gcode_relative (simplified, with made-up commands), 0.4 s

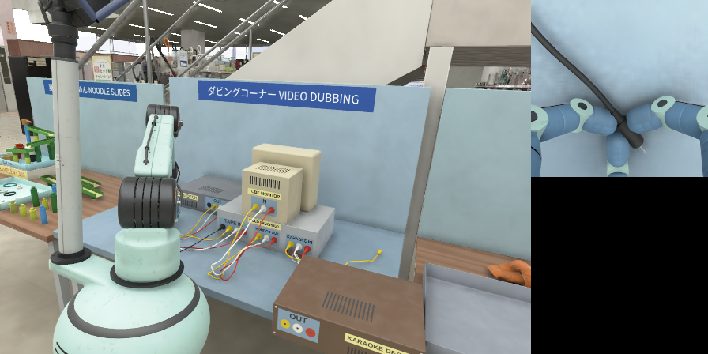R 450 379 -2, 0 0 -100, 44 90 0, 9, tips 0 -11 131, 13 8 131, -10 4 131. Base. Camera -521 -528 622, 87 41 -29, 43 -90 4

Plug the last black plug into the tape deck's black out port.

G91 G1 X1.0 Y0.2 Z8.1 A-0.3 B0.5 C-0.5 S0.0
